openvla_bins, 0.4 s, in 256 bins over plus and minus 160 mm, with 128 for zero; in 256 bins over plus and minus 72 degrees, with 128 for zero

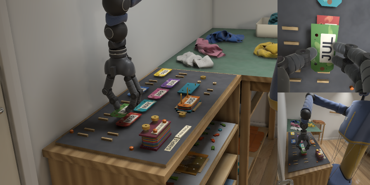R -55 44 1393, 8 93 35, 89 9 -44, 30, tips 0 -25 176, 15 28 178, -15 28 178. Base. Camera 617, -6 -93 -36

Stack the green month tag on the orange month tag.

197 102 155 128 128 128 26 128 128 128 128 128 128 128 128 128 128 128 128
